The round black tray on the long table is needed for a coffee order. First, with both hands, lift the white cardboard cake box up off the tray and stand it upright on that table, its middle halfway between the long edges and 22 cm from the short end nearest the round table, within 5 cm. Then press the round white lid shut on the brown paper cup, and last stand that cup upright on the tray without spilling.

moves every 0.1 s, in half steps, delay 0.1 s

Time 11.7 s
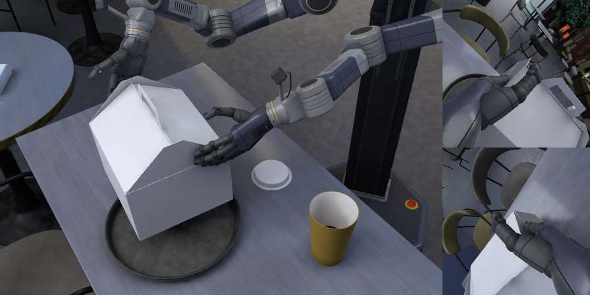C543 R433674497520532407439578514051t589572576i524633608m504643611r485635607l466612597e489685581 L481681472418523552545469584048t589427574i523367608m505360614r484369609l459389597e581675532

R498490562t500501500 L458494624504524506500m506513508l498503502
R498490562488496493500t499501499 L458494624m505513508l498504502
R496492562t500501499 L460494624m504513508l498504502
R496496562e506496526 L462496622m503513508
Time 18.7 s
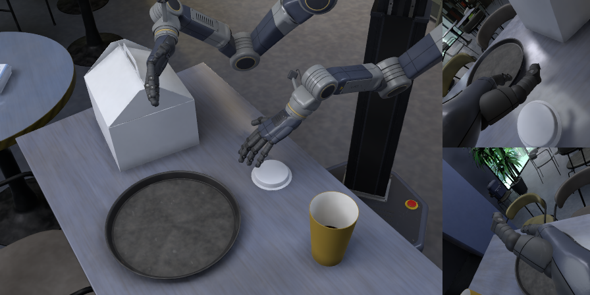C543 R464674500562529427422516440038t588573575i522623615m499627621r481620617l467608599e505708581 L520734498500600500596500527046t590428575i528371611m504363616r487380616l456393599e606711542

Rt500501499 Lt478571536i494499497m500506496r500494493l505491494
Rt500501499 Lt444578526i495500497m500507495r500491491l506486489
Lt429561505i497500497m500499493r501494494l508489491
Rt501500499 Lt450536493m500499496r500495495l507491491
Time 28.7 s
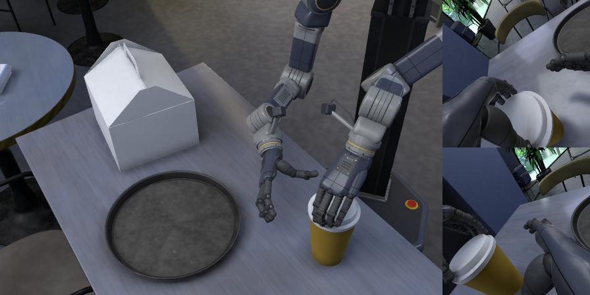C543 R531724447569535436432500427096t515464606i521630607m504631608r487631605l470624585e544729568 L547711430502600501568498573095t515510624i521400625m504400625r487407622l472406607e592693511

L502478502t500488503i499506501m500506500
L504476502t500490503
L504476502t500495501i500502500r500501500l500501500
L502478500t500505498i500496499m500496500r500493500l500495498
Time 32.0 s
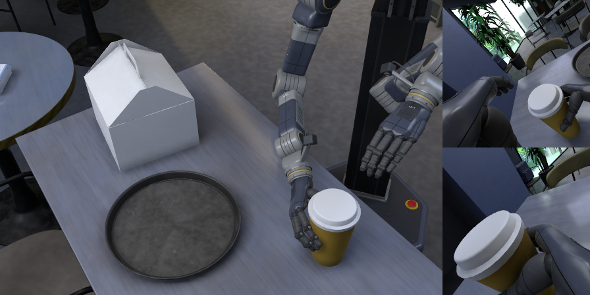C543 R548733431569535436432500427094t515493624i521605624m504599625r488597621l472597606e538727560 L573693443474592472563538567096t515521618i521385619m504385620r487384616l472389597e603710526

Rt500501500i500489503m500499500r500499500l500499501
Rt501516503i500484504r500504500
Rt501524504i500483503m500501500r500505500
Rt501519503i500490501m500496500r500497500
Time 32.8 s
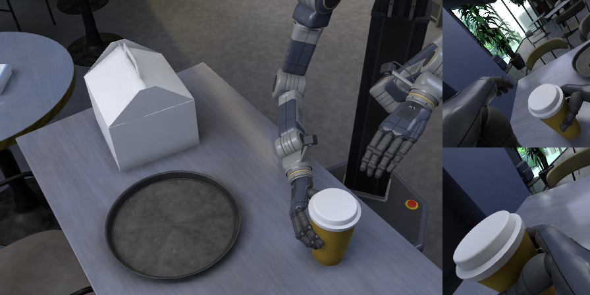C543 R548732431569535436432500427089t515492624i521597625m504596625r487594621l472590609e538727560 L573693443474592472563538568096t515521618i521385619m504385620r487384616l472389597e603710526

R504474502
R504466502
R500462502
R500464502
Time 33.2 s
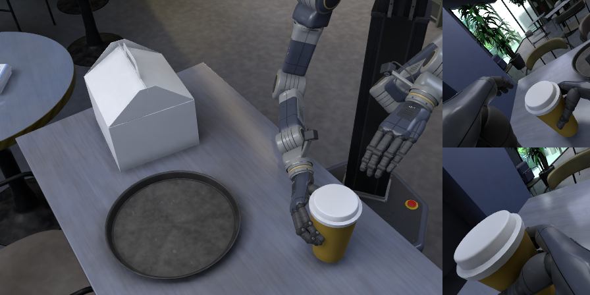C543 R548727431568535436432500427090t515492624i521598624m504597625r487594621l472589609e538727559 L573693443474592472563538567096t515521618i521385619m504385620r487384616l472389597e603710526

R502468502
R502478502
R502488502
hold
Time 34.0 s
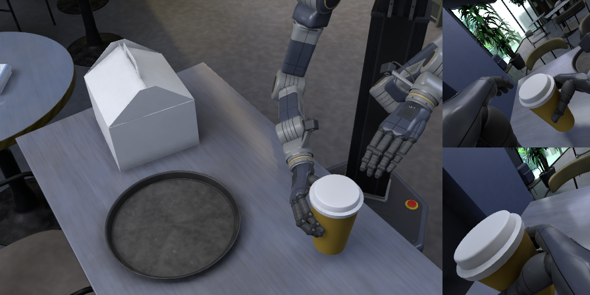C543 R548721431568535436431500427090t515492624i521598624m504597625r487594621l472589609e537727558 L573693443474592472563538567096t515521618i521385619m504385620r487384616l472389597e603710526

R453490511500514500500
R445490515500516500500
R433490520500520500500
R424492523500522500500e503502512
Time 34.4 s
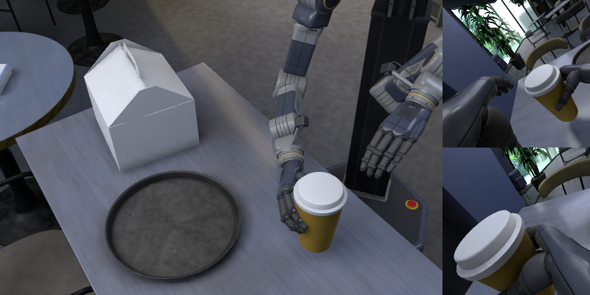C543 R536720433561535428424500436090t515492624i521598624m504597625r487594621l472589609e539727561 L573693443474592472563538567096t515521618i521385619m504385620r487384616l472389597e603710526

R420492523500524502500e503500512
R420492525500524502500e505502508
R420494527500524500500
R420496527500524500500
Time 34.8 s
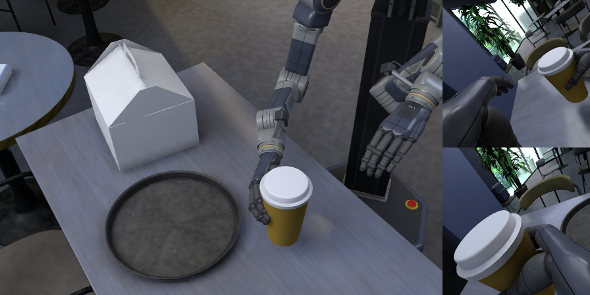C543 R517719438546535419413500450090t515492624i521598624m504597625r487594621l472589609e541728563 L573693443474592472563538567096t515521618i521385619m504385620r487384616l472389597e603710526

R422496527498524500500
R420498527498526500500
R420500529500526500500
R422500529500524500500
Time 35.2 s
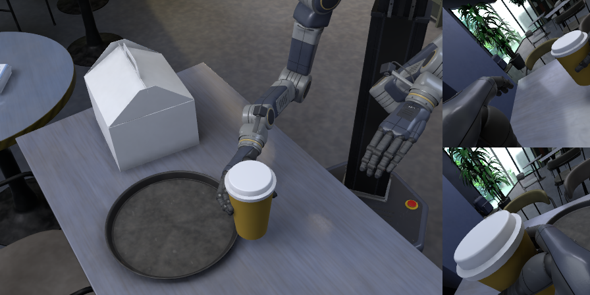C543 R498719443530534411405500468090t515492624i521598624m504597625r487594621l472589609e542728563 L573693443474592472563538567096t515521618i521385619m504385620r487384616l472389597e603710526

R422502527500524500500
R426504527500526500500
R430506526500524502500
R434508524500522502500
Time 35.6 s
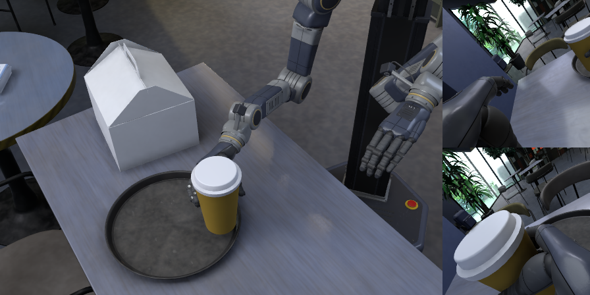C543 R480720449513534407401500486090t515492624i521598624m504597625r487594621l472589609e541728562 L572693443474592472563538567096t515521618i521385619m504385620r487384616l472389597e603710526

R441508522500522500500
R447510521500520500500
R453512519500518500500
R459512517500518500500e492496494
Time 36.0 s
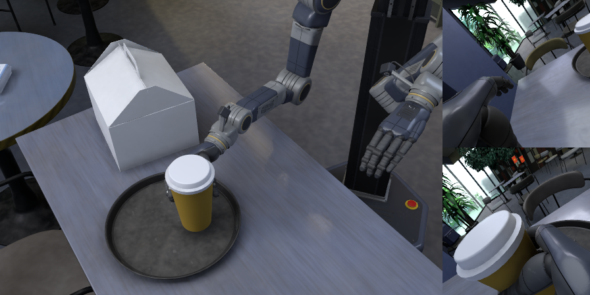C543 R466723453498534406400500502090t515492624i521598624m504597625r487594621l472589609e540728560 L573693443474592472563538567096t515521618i521385619m504385620r487384616l472389597e603710526

R467516514500516500500
R471518512500512500500
R479518511500508500500
R485518509
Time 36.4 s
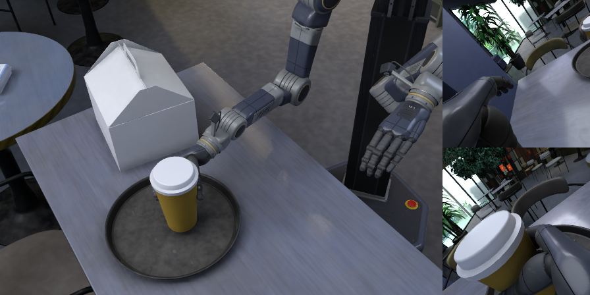C543 R458727456488534407401500512090t515492624i521598624m504597625r487594621l472589609e539727559 L573693443474592472563538567096t515521618i521385619m504385620r487384616l472389597e603710526

R494516506
R498512504
R500506502
hold
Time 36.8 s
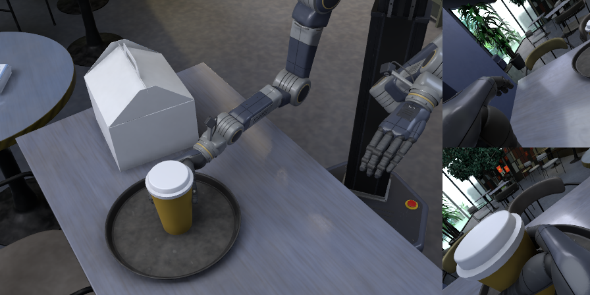C543 R456731457488534407401500513090t515492624i521598624m504597625r487594621l472589609e540727559 L573693443474592472563538567096t515521618i521385619m504385620r487384616l472389597e603710526

hold
hold
hold
Rt500520503m501490500
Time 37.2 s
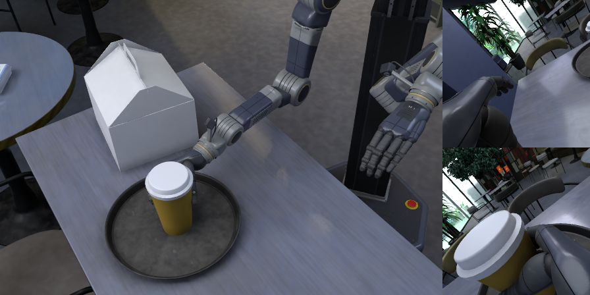C543 R456731457488534407401500513090t515492624i521598624m504597625r487594621l472589609e539727559 L573693443474592472563538567096t515521618i521385619m504385620r487384616l472389597e603710526

R504494502
hold
hold
hold
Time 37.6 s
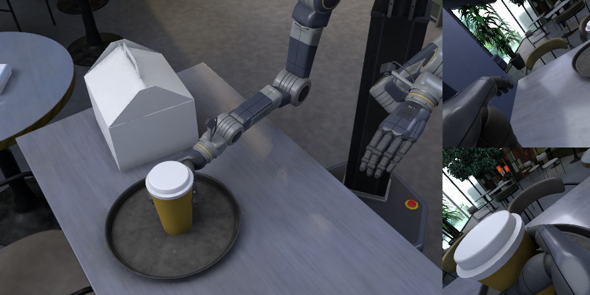C543 R456731457488534407401500513090t515492624i521598624m504597625r487594621l472589609e540727559 L573693443474592472563538567096t515521618i521385619m504385620r487384616l472389597e603710526

Rt500510502i500493501m500495500r500498500
Rt501500500i500500501m500499500r500499500
Rt500499500i500502500m500502500r500502500l500501499
Rt500498500i500502500m500503500r500503500l500503499
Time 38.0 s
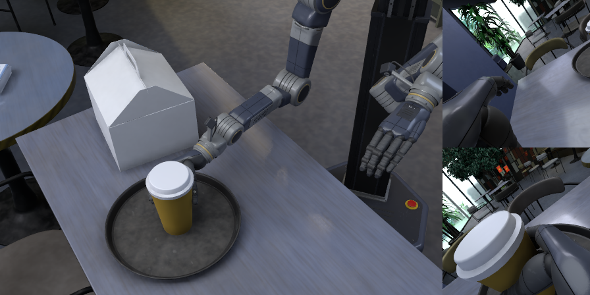C543 R456731457488534407401500513093t515490623i521599625m504597625r487595621l472589609e540727559 L573693443474592472563538567096t515521618i521385619m504385620r487384616l472389597e603710526

Rt500499500i500503500m500504500r500504500l500505498
Rt501496498i500509498m500509499r500511500l499512495
Rt501486493i500516493m500515495r500517496l499522488
R502500500t502483488i500517490m500513494
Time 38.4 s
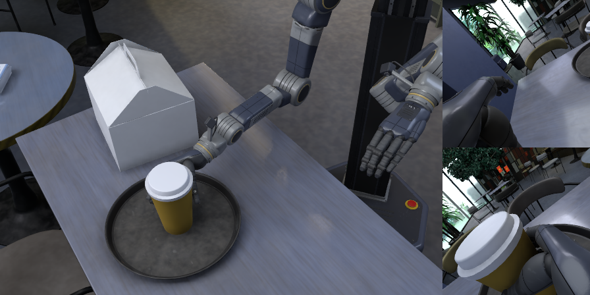C543 R456731457488534407401500513096t515485622i521608623m504606625r487604621l472597606e540727559 L573693443474592472563538567096t515521618i521385619m504385620r487384616l472389597e603710526

Rt497490493i500509494m500509495r500510495l500511492
Rt500501500i500501499
Rt503503503i500497502l500504497
Rt503503502l500503497
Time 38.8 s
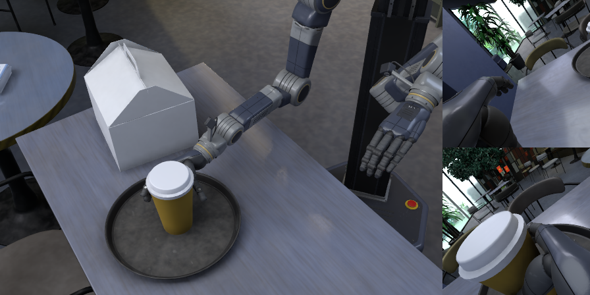C543 R456731457488534407401500513096t515474615i521619616m504617619r487617616l473610598e540727559 L573693443474592472563538567096t515521618i521385619m504385620r487384616l472389597e603710526

R503494510t499502501l499504497
R506488526t498501500
R508480541
R511474553
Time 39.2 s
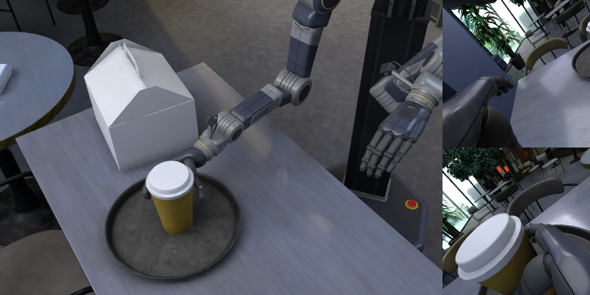C543 R456730461487534407401500513096t515477617i521617617m504617619r487618615l472615594e542728562 L573693443474592472563538567096t515521618i521385619m504385620r487384616l472389597e603710526

R510468563
R512460569
R512456573
R514456573
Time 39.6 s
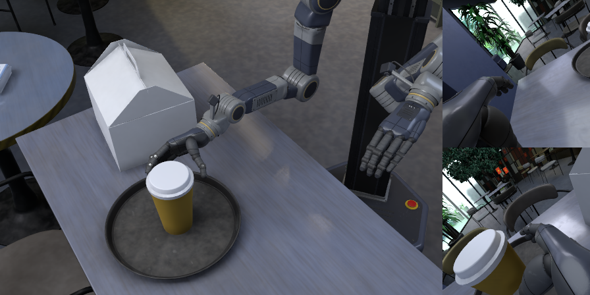C543 R458722475487534407401500514096t515477617i521617618m504617619r487618615l472615594e550729568 L573693443474592472563538567096t515521618i521385619m504385620r487384616l472389597e603710526

R512460565
R509470551
R506482532
R503492514
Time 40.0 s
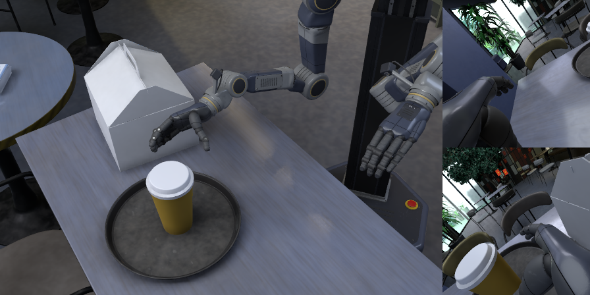C543 R460715488487534407401500513096t515477617i521617618m504618619r487618615l472615594e555729569 L573693443474592472563538567096t515521618i521385619m504385620r487384616l472389597e603710526

hold
R502498500
hold
hold
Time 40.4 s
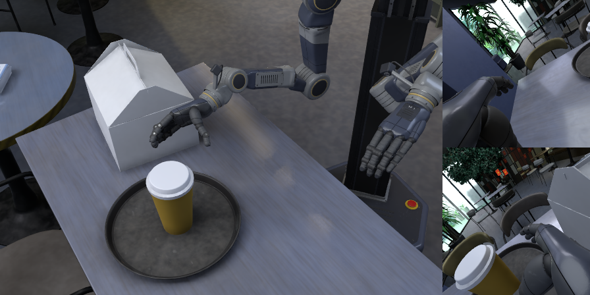C543 R460714488488534407401500513096t515477617i521617618m504618619r487618615l472615594e555729569 L573693443474592472563538567096t515521618i521385619m504385620r487384616l472389597e603710526

hold
hold
hold
hold
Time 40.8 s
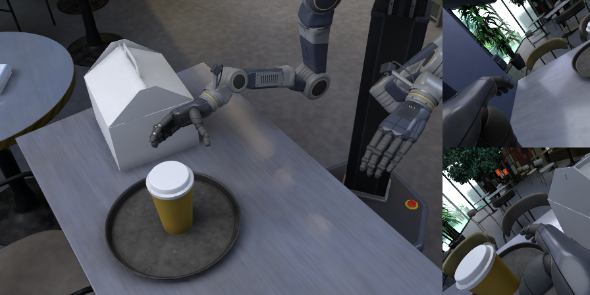C543 R460714488488534407401500513096t515477617i521617618m504618619r487618615l472615594e555729569 L573693443474592472563538567096t515521618i521385619m504385620r487384616l472389597e603710526

hold
hold
hold
hold
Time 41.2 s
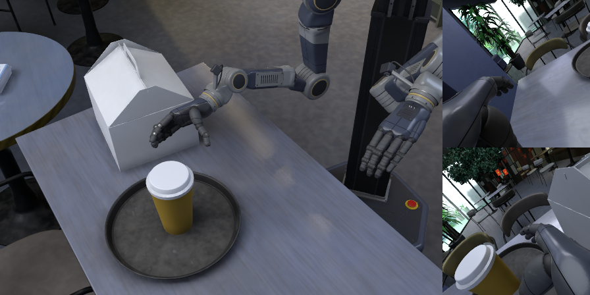C543 R460714488488534407401500513096t515477617i521617618m504618619r487618615l472615594e555729569 L573693443474592472563538567096t515521618i521385619m504385620r487384616l472389597e603710526

done
